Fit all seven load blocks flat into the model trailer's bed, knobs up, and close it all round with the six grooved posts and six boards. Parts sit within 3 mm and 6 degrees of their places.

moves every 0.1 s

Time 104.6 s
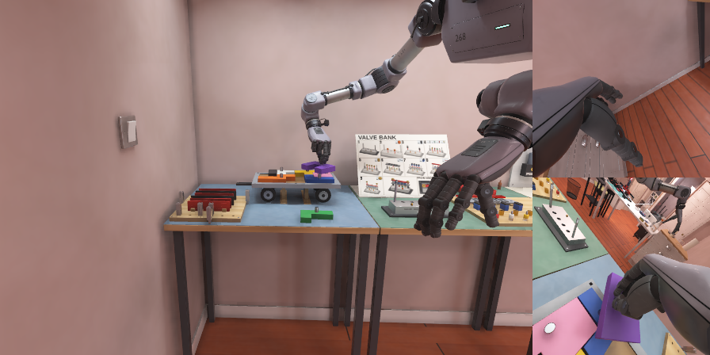C515 R559559566498600497528498404005t515536624i521555625m505556625r488543556l472540551e623478580 L579545364503600491599498512096t515512623i526395624m505394625r484394622l460398603e677519389

R472497518499526502500
R473497518500526502500m500486492
R473500518500526502500
R474504517500525502500
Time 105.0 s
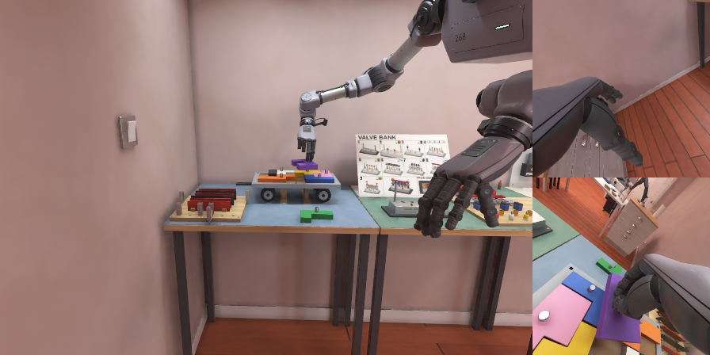C515 R547558574495600498490497401005t515536624i521555625m505556625r488543556l472540551e620477580 L579545364503600491599498512096t515512623i526395624m505394625r484394622l460398603e677519389

R478512514500521501500
R482517511500517501500
R489519506500510501500
R495517503501505501500
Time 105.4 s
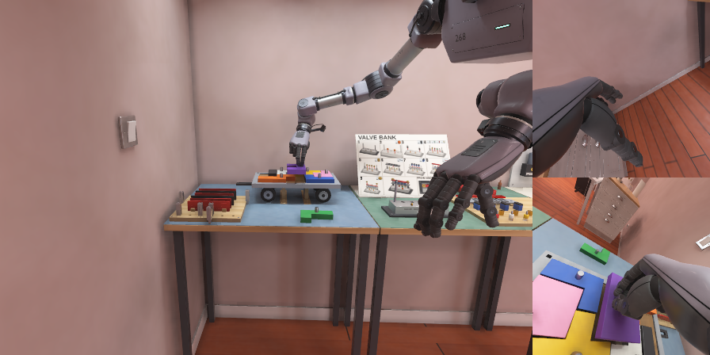C515 R541565578493600498469497405005t515536624i521555625m505556625r488543556l472540551e617484576 L579545364503600491599498512096t515512623i526395624m505394625r484394622l460398603e677519389

R498510501
hold
hold
hold
hold
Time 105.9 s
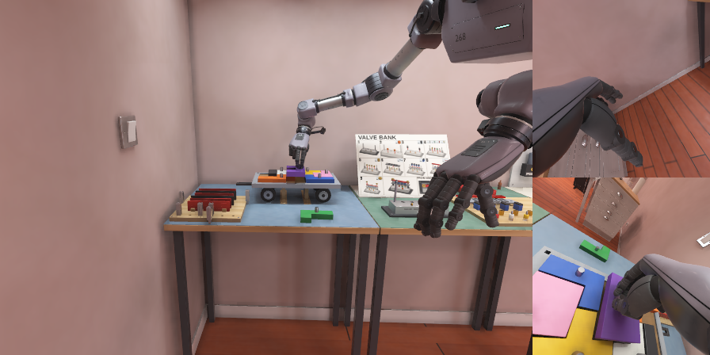C515 R541567578493600500468497405005t515536624i521555625m505556625r488543556l472540551e616486574 L579545364503600491599498512096t515512623i526395624m505394625r484394622l460398603e677519389

R500500499501499499500
R499501499
R498503499
R499505500500499500500
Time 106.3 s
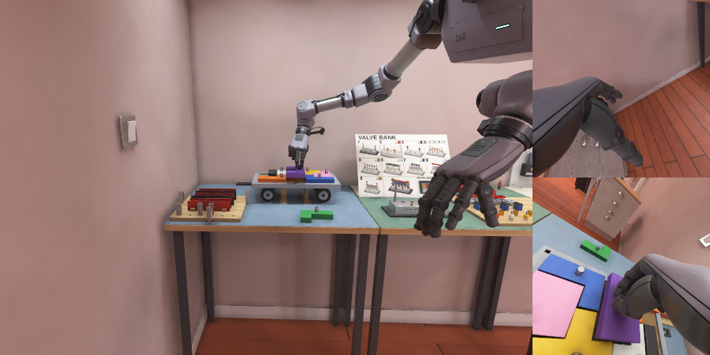C515 R540568578494600500469498405005t515536624i521555625m505556625r488543556l472540551e615487573 L579545364503600491599498512096t515512623i526395624m505394625r484394622l460398603e677519389

R500506500
R500507500
R500510501
R500511501
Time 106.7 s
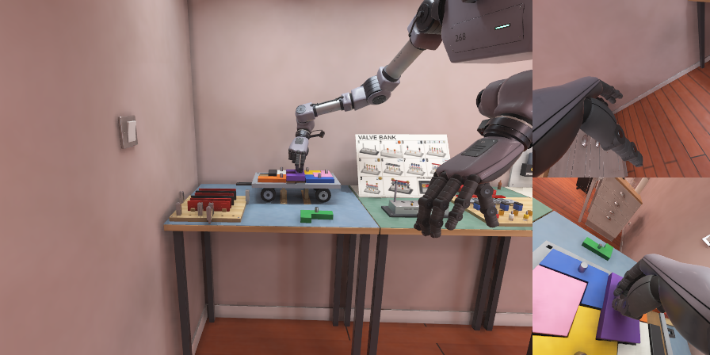C515 R540572578494600500470498405005t515536624i521555625m505556625r488543556l472540551e613489571 L579545364503600491599498512096t515512623i526395624m505394625r484394622l460398603e677519389

R500510500
R500507500
R500503500
R500501500
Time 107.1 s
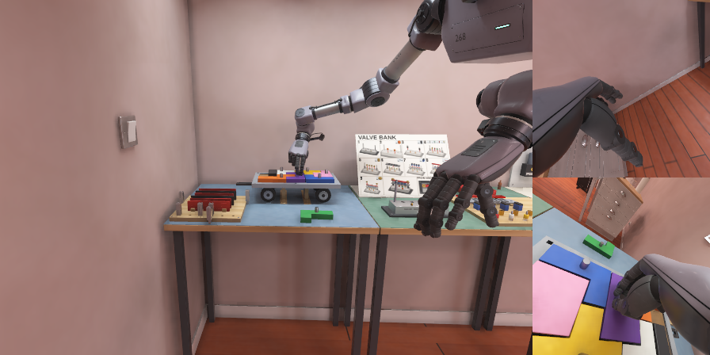C515 R540574578494600500470498405005t515536624i521555625m505556625r488543556l472540551e611491569 L579545364503600491599498512096t515512623i526395624m505394625r484394622l460398603e677519389

hold
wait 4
R499500501
hold
hold
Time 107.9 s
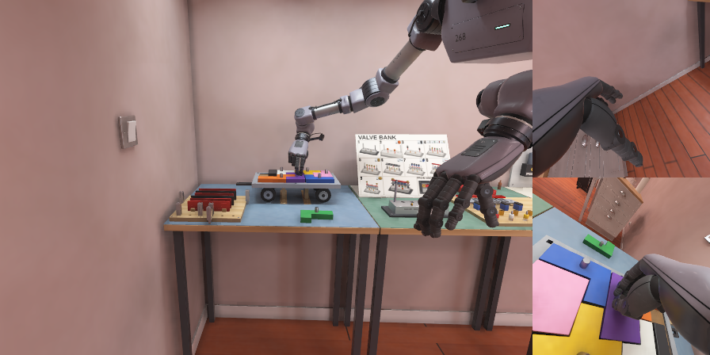C515 R540574578494600500470498405006t515535624i521555625m505556625r488543556l472540551e611491569 L579545364503600491599498512096t515512623i526395624m505394625r484394622l460398603e677519389

Rt501519493i499493497
hold
Rt500510497i500496499m500492496
Rt501500500i500500501m500499500
Rt500499500i500501500m500501500
hold
Rt500500499i500501499m500501499
Rt500499500i500501500
Rt500495500i500505500m500505500
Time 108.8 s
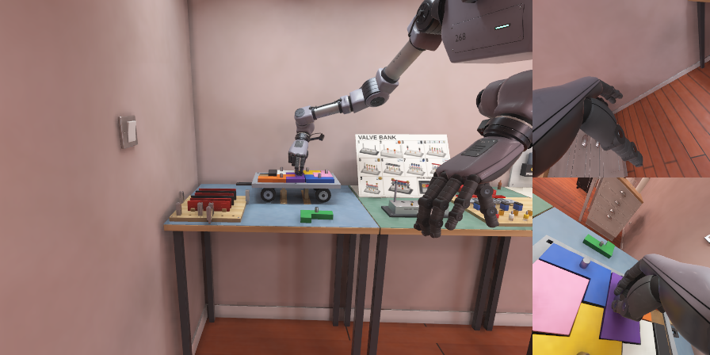C515 R540574578494600500470498405010t515533624i521557625m505558625r488543556l472540551e611491569 L579545364503600491599498512096t515512623i526395624m505394625r484394622l460398603e677519389

Rt500491500i501511500m500510500r500498505l500499504
Rt500487500i501512500m500512500r500497506l501498505
Rt499489500i501508500m500507500r500497507l501498506
Rt499495500r500499505l500499504
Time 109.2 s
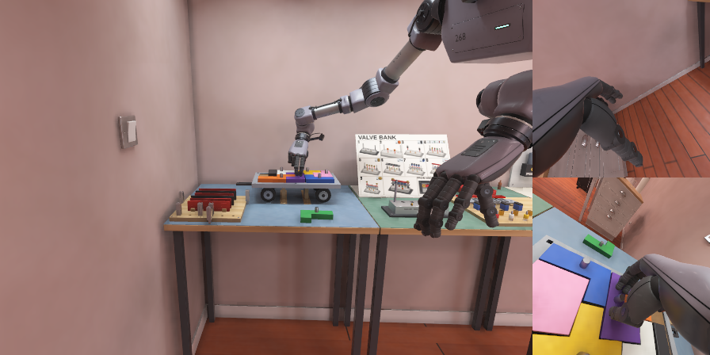C515 R540574578494600500470498405034t515521624i522569625m505570625r489540563l473538557e611491569 L579545364503600491599498512096t515512623i526395624m505394625r484394622l460398603e677519389

Rr500500504l500500503
Rt500502500
Rt500503500l500500501
hold
Rt500503500
Rt500502501
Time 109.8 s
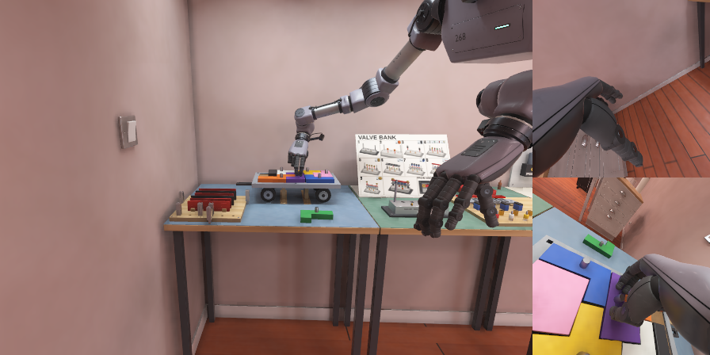C515 R540574578494600500470498405032t515523624i522569625m505570625r489540566l473538559e611491569 L579545364503600491599498512096t515512623i526395624m505394625r484394622l460398603e677519389

R500496499
R500488499500501500500
R501481497500504500500t500503500i500498500m500497500
R501475492500509499500t500504499i500500501m500499500
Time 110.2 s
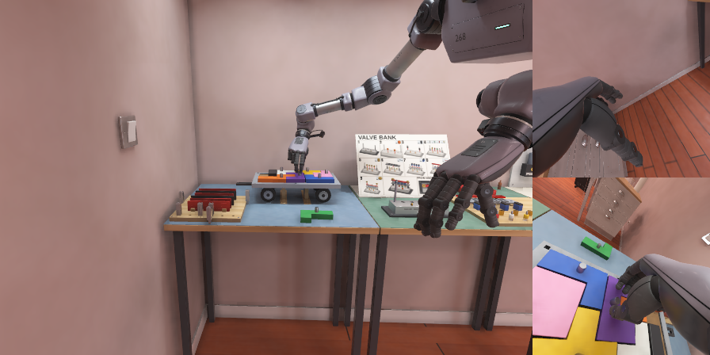C515 R540569577494600501467499406029t515525625i522569625m505569625r489540566l473538559e615488572 L579545364503600491599498512096t515512623i526395624m505394625r484394622l460398603e677519389

R503480484500515499500t501511498i500497500m500496499r500500499l500500499
R504488477500521500500t500502500i500499500m500498500r500500501l500500501
R505498473499525500500t500502500i500497500m500499500r500500501l500500501
R505504472499527499500t501507498i500494499m500496499r500500498l500500499
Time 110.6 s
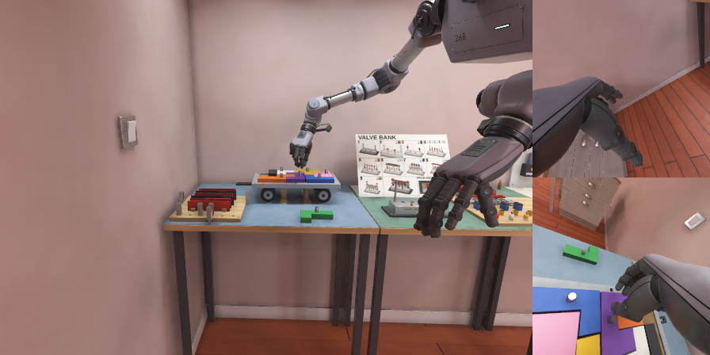C515 R542564569496600503442500419021t515530624i522567625m505566625r489540566l473538560e627478581 L579545364503600491599498512096t515512623i526395624m505394625r484394622l460398603e677519389

R505509471499527500500t500498500i500499500m500500501r500501500l500500499
R505511471499527500500t500496501m500500501r500500501l500499500
R505511472499526500500r500500501l500500501
R504511472499527501500
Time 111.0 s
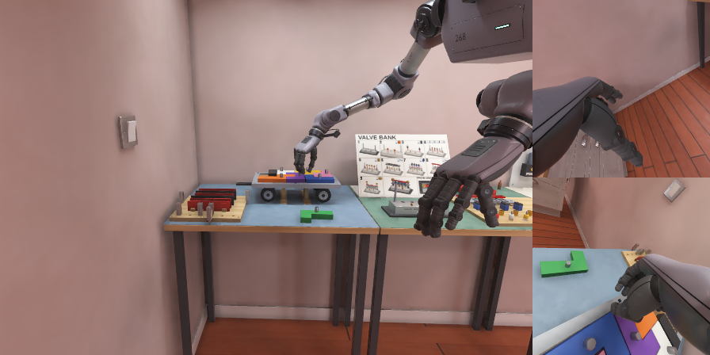C515 R544568557499600502415500447022t515529624i522566625m505565625r489540566l473537559e638486576 L579545364503600491599498512096t515512623i526395624m505394625r484394622l460398603e677519389

R504512472500527501500
R504512471500528500500
R504512472500528500500
R504512473500527500500
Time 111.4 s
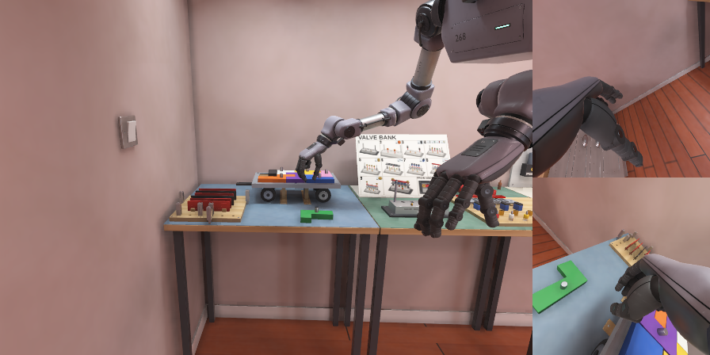C515 R546572545499600502401500485022t515528625i522566625m505565626r489540566l473538560e648504557 L579545364503600491599498512096t515512623i526395624m505394625r484394622l460398603e677519389

R505512472500527500500
R505512472500527500500
R504513473500527500500
R504515473499527499500
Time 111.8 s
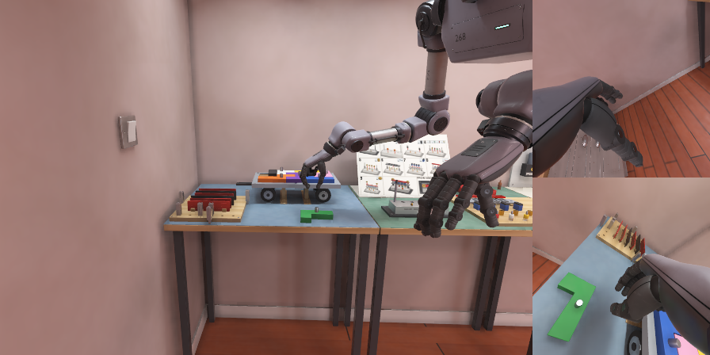C515 R548577533499600501403499525022t515528625i522566625m505565626r489540566l473538560e652517531 L579545364503600491599498512096t515512623i526395624m505394625r484394622l460398603e677519390

R504515474499525499500
R504516476500522500500
R504517481500517500500
R502516488500511500500
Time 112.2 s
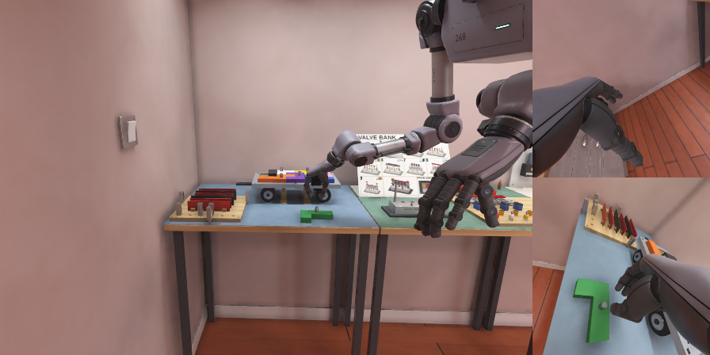C515 R549584523500600500416500555023t515528625i522566625m505565626r489540566l473538560e650521511 L579545364503600491599498512096t515512623i526395624m505394625r484394622l460398603e677519390

R501512495500506500500
R500505498
hold
hold
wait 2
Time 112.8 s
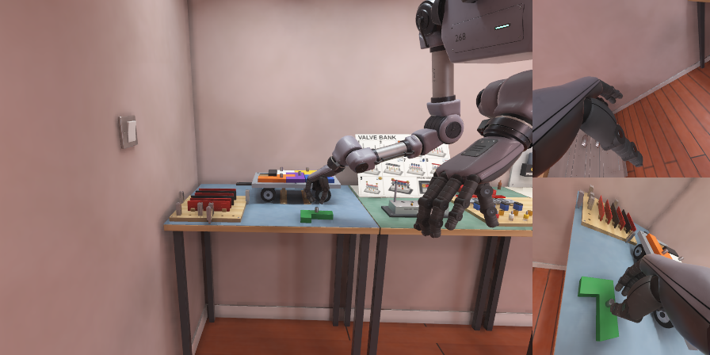C515 R549587522500600500419500559023t515528625i522566625m505565626r489540566l473538560e649521508 L579545364503600491599498512096t515512623i526395624m505394625r484394622l460398603e677519389

R500505499
R500510499
R500514499
R500515499
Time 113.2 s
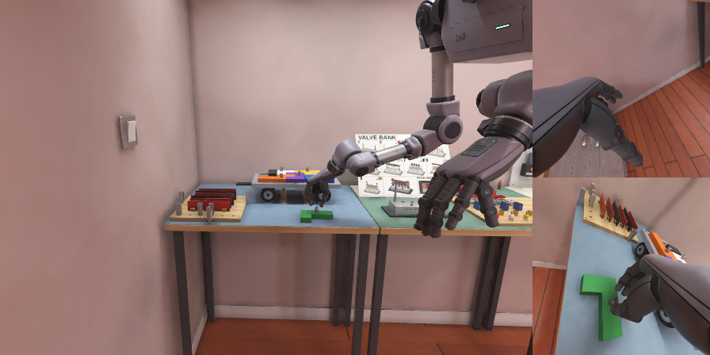C515 R550591521500600500419500559023t515528625i522566625m505565626r489540566l473538560e648522508 L579545364503600491599498512096t515512623i526395624m505394625r484394622l460398603e677519389

R500513500501500500500
R500510500
hold
R500501500
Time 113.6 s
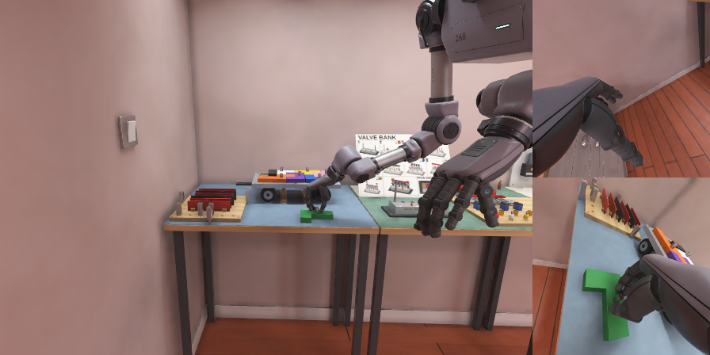C515 R550595521500600501419500559023t515528625i522566625m505565626r489540566l473538560e647522507 L579545364503600491599498512096t515512623i526395624m505394625r484394622l460398603e677519389

hold
Rt500505500i500497500m500496500
Rt500506500i500495500m500495500
Rt500506500m500494500
Rt500505500i500495500m500494500
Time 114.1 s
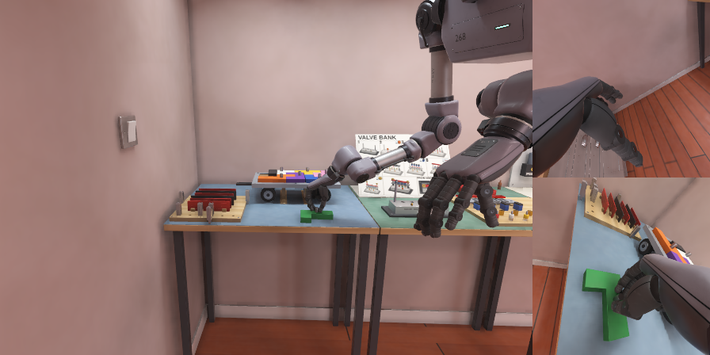C515 R550595521500600501419500559013t515533625i522562625m505561626r489540566l473538560e647522508 L579545364503600491599498512096t515512623i526395624m505394625r484394622l460398603e677519389

Rt500505500i500495500m500494500
Rt500500499i500495500m500494500
Rt500499499m500499499
Rt501510497i500497499m500496498l500500499
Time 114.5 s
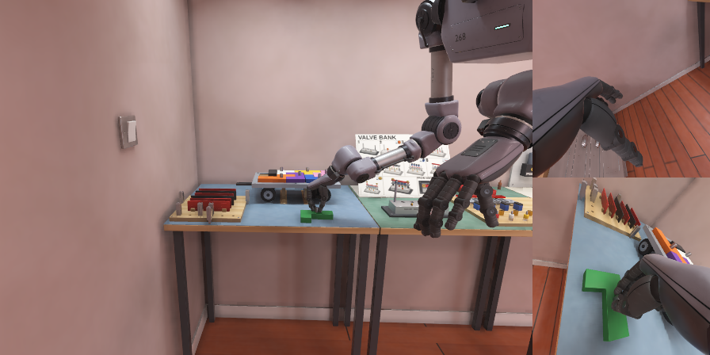C515 R550595521500600501419500559009t515533625i521557626m505556626r489540566l473538560e647522508 L579545364503600491599498512096t515512623i526395624m505394625r484394622l460398603e677519389

Rt502520494i500495497m500494496r500500497l500500497
Rt502526491i499492496m500490495
R499500500t502522492i499490496r500500497
Ri499488496r500500497l500500498
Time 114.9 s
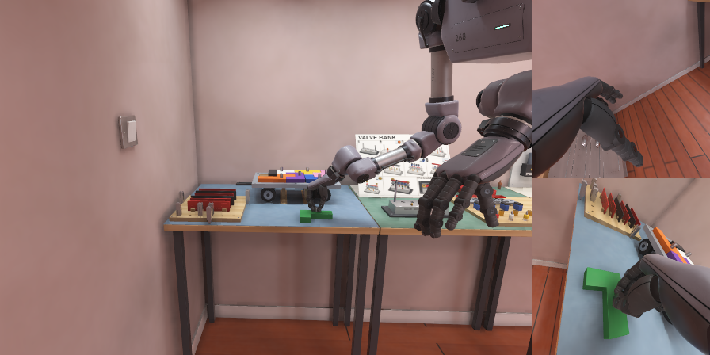C515 R550595521500600501419500559004t516538624i521559625m505556625r489540563l473538557e647522507 L579545364503600491599498512096t515512623i526395624m505394625r484394622l460398603e677519389

Rl500500498
Rr500500497l500500498
Rr500501497l500500498
R500497500
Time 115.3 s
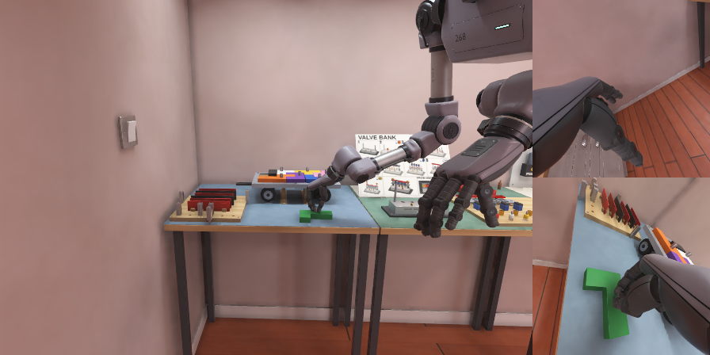C515 R549595521500600501419500559004t516538624i521559625m505556625r489541559l473538554e647522507 L579545364503600491599498512096t515512623i526395624m505394625r484394622l460398603e677519389

R500491500t501520492r500501497l500501498
R500483500
R500475500
R500469500r500501499l500501499
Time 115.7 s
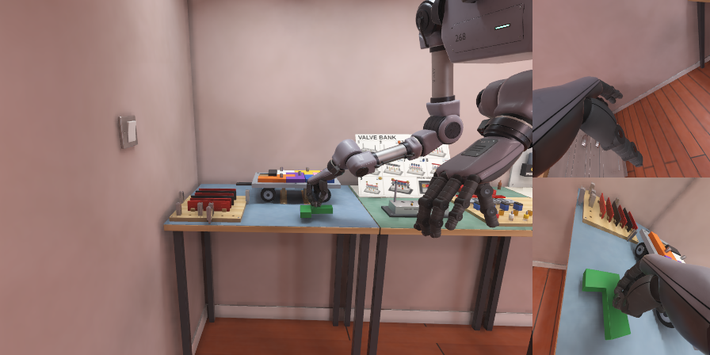C515 R549588521500600500419500559004t515538624i521559625m505556625r488541556l473539552e649521507 L579545364503600491599498512096t515512623i526395624m505394625r484394622l460398603e677519389

R500466500
R500467500
R500476500t502519492r500501500l500501499
R500486500
